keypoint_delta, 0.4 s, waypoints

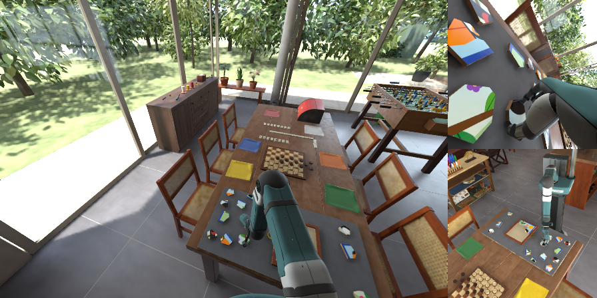R 145 957 505, 31 93 21, -52 -2 86, 33, tips 14 14 124, 15 79 125, 6 44 69. Base. Camera 1744, 0 61 80, 100 0 0

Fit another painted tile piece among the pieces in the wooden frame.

R539491523400518463451518449t503511499i501489499m500500495
